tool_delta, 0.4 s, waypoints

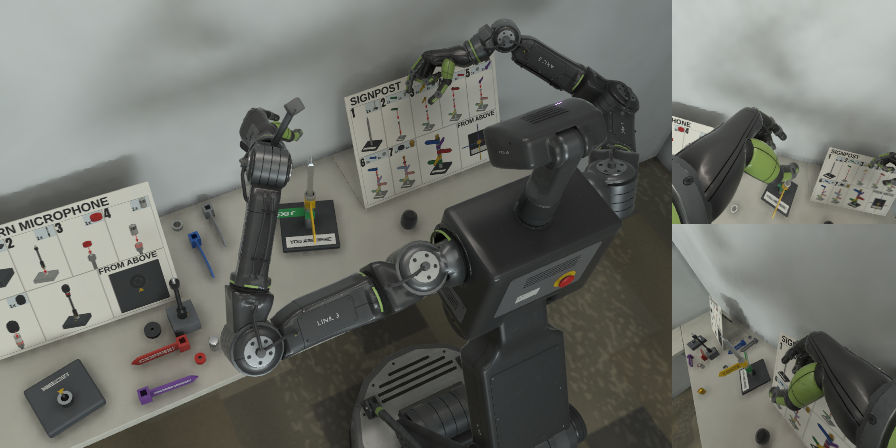R 256 1274 1218, -42 64 -64, -83 0 56, 26, tips 15 18 124, 15 76 126, 6 43 74, -10 40 66, -21 39 60. L -42 1093 952, 48 64 60, 78 0 -63, 25, tips 15 -19 125, 15 -74 126, 7 -43 74, -10 -41 66, -21 -39 60. Base. Camera 1590, 4 83 56, 100 -5 0

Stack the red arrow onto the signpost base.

R501501501500500500499t500500500i500500500m500500500r500500500l500500500 L360475493523490479502t500502500i500497500m500500500r500500500l499500499 B500500500
